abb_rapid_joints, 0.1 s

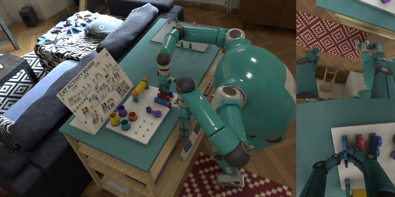R joints 121 34 -69 101 93 -96 19, 437 51 854, 3 1 -100, 26 96 1, 2, tips 0 -10 145, 12 8 147, -12 9 146. L joints 135 132 -60 135 -47 114 -47, 242 378 1007, 0 0 -100, 0 -100 0, 126, tips 0 75 145, 12 -74 147, -12 -74 147. Torso joints 328. Base. Camera 75 1052 1923, 30 -62 -72, -94 -29 -14
T_ROB_R: MoveAbsJ [121.5,34.3,-68.6,101.2,93.2,-96.0,19.0], vmax, fine, tool0;
T_ROB_R: g_MoveTo 1.5;
T_ROB_R: Set_thumb [0.0,-9.7,145.3];
T_ROB_R: Set_index [11.5,8.5,146.8];
T_ROB_R: Set_middle [-11.5,9.5,146.1];
T_ROB_L: MoveAbsJ [134.9,131.8,-60.2,135.4,-47.4,114.1,-46.7], vmax, fine, tool0;
T_ROB_L: g_MoveTo 126.1;
T_ROB_L: Set_thumb [0.0,75.1,145.4];
T_ROB_L: Set_index [11.5,-74.0,146.6];
T_ROB_L: Set_middle [-11.5,-74.0,146.6];
Set_torso [327.9];
Set_base [0.0,0.0,0.0];

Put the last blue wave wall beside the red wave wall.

T_ROB_R: MoveAbsJ [121.6,34.4,-68.5,101.1,93.3,-96.2,18.9], vmax, fine, tool0;
T_ROB_R: g_MoveTo 0.0;
T_ROB_R: Set_thumb [0.0,5.1,138.1];
T_ROB_R: Set_index [11.5,-4.4,141.4];
T_ROB_R: Set_middle [-11.5,-0.7,142.0];
Set_base [-0.1,0.1,0.0];
